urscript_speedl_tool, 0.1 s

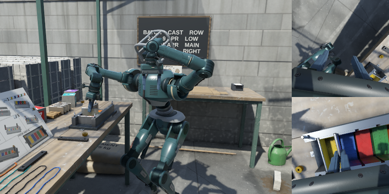R -346 383 1365, -22 97 4, 15 0 99, 5. L 32 197 1154, 0 100 1, -98 0 -18, 64. Base. Camera 475, 0 21 98, 100 -2 0

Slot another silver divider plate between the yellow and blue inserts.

speedl(in_tool([-0.003, 0.000, 0.017, 0.00, 0.00, 0.00]), a=5) # right
rq_move(254) # right
speedl(in_tool([0.000, 0.000, 0.000, 0.00, 0.00, 0.00]), a=5) # left
rq_move(107) # left
set_base([0.000, 0.000, 0.00])
